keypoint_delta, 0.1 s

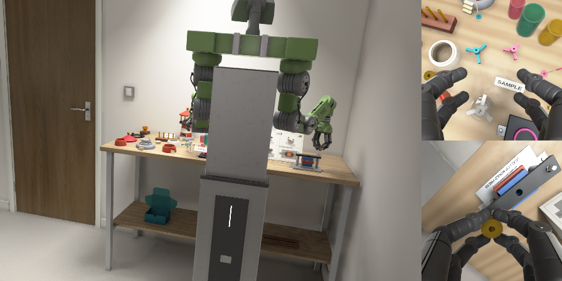R 664 408 1807, 1 100 0, -64 0 77, 2, tips 18 -8 146, 18 9 146, -18 9 146, -18 -9 146. L -65 395 2027, -6 84 54, 100 3 6, 64, tips 18 40 147, 18 -40 146, -18 -40 146, -18 40 147. Base. Camera 544, 2 22 97, 100 -8 0

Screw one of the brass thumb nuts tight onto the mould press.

R497501502498500505500500494t500504499i500494497m500494498r500506497 L500500500505500501496499500t500500500i500500500m500500500r500500500 B500500500
